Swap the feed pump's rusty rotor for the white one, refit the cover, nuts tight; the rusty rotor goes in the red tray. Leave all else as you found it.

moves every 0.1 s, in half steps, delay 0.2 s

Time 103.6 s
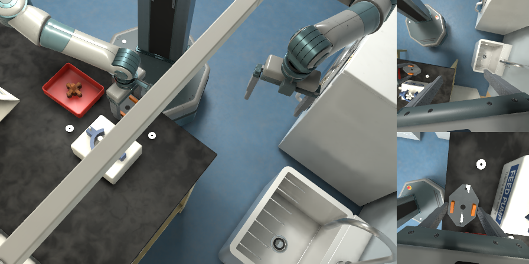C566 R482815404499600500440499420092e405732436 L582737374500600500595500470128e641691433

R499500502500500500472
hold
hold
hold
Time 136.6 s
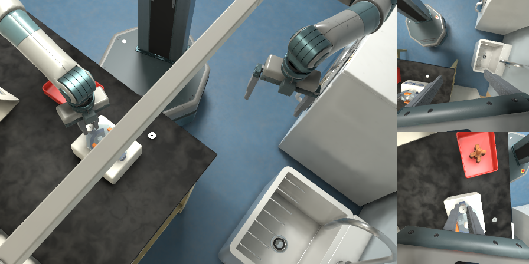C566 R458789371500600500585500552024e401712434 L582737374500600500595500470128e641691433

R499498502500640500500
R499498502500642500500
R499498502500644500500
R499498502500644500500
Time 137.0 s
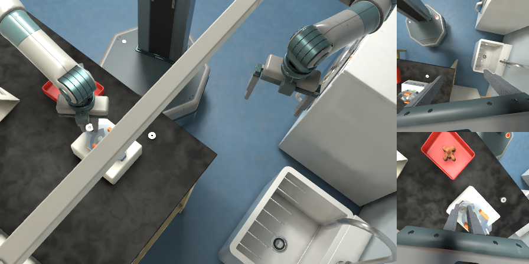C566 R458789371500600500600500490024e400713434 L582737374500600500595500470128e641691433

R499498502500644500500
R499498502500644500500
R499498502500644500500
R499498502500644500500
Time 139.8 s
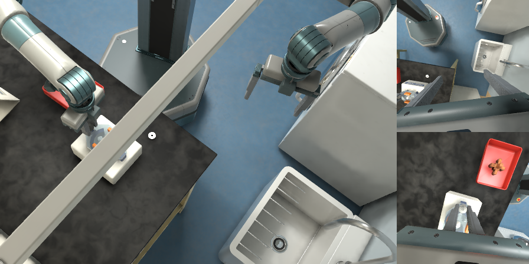C566 R458789371501600500549500587024e401719435 L582737374500600500595500470128e641691433

R499498502500490500509
R498498504500452500500
R498498504500408500500
R498498504500374500500
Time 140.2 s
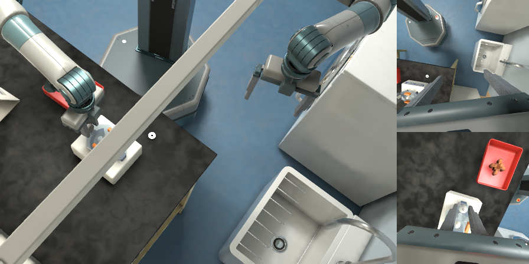C566 R458789371500600500546499589033e401719435 L582737374500600500595500470128e641691433

R498498504500360500500
R498498504500356500500
R499498502498356499500
R499498502498356499500
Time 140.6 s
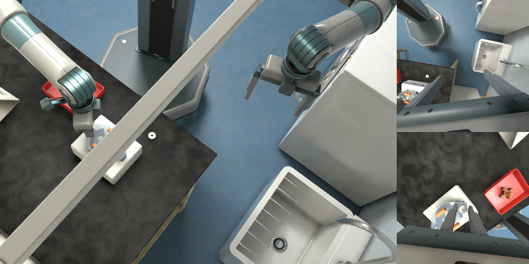C566 R458789371500600501469499595033e401718435 L582737374500600500595500470128e641691433

R498498504500356500500
R498498504500356500500
R498498504500356500500
R499498502500356500500
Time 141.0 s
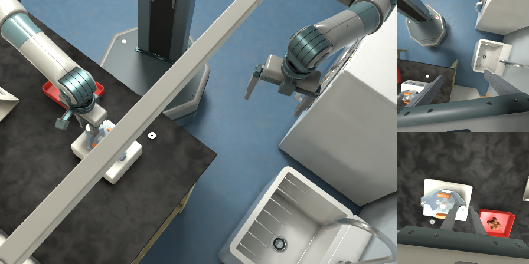C566 R458789371500600501413499550033e401717435 L582737374500600500595500470128e641691433

R499498502500356500500
R499498502500356500500
R501498503501358498500
R500498504501358498500
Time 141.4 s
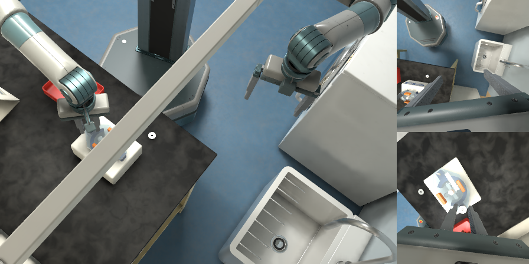C566 R458789371499600500409499460033e401715434 L582737374500600500595500470128e641691433

R498498504500356500500
R498498504498356499500
R498498504500356500500
R499498502500356500500
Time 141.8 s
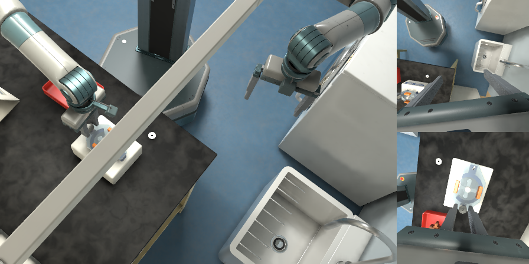C566 R458789371499600500468500405033e401714434 L582737374500600500595500470128e641691433

R499498502500356500500
R499496502500356500500
R498496504500356500500
R498496504500356500500
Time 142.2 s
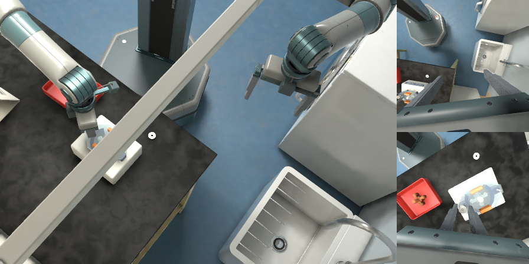C566 R458789371500600500549500413033e401713434 L582737374500600500595500470128e641691433

R498498504500364500500
R499498502500402500500
R499498502500454500481
R499498502500526500500
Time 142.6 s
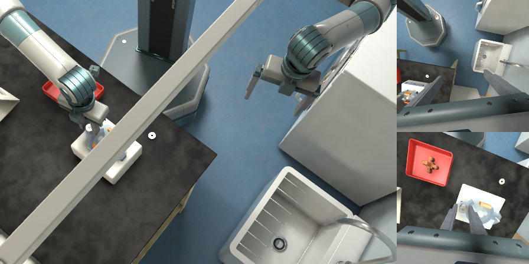C566 R458789371500600500596500471033e400713434 L582737374500600500595500470128e641691433

R498498504500586500500
R498498504500624500500
R498498504500640500500
R499498502500644500500
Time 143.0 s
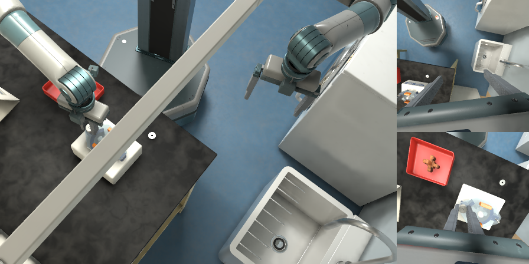C566 R458789371500600500582500443023e400713434 L582737374500600500595500470128e641691433

R499498502500644500500
R499498502500644500500
R499498502500644500500
R499498502500644500500
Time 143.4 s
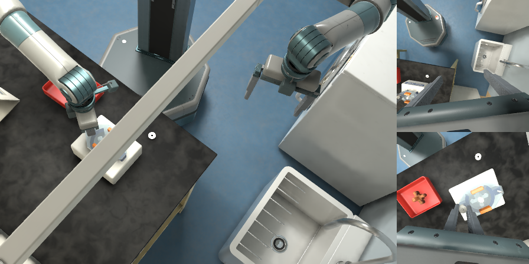C566 R458789371500600500523500403023e401714434 L582737374500600500595500470128e641691433

R499498502500644500500
R499498502500644500500
R499498502500646500500
R499498502500646500500
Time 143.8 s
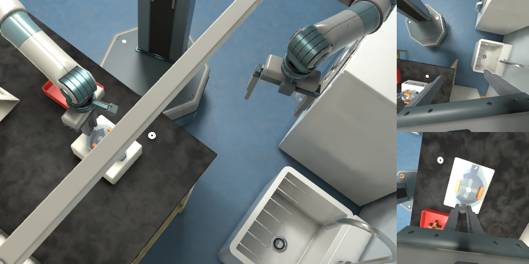C566 R458789371499600500444500417023e401715434 L582737374500600500595500470128e641691433

R499500502500644500500
R499500502500644500500
R499500502500644500500
R499500502500644500500e505500498
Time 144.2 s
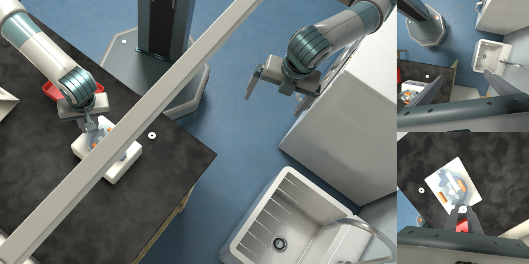C566 R458789371500600501400500497023e401716435 L582737374500600500595500470128e641691433

R499500502500646500500
R497500501500646500500
R499500502499642502500
R498498504500466500500
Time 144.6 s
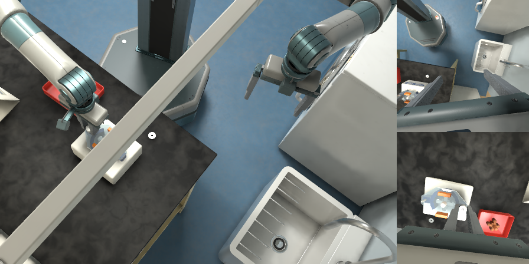C566 R458789371500600501430500571024e401716435 L582737374500600500595500470128e641691433

hold
hold
hold
hold
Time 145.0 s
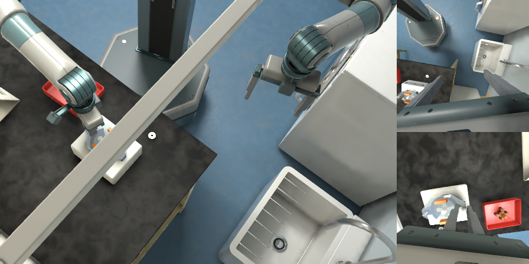C566 R458789371500600501426499568024e401716435 L582737374500600500595500470128e641691433

R499498502500508500514
R499498502500524500500
R499498502500524500500
R500498504
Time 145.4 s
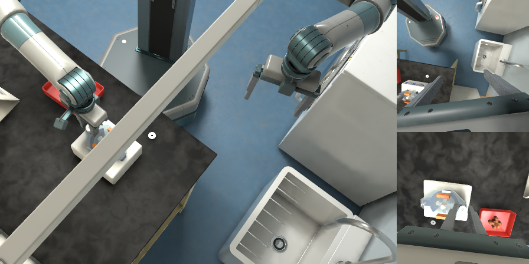C566 R458789371500600501424499565038e401716434 L582737374500600500595500470128e641691433

hold
hold
hold
hold
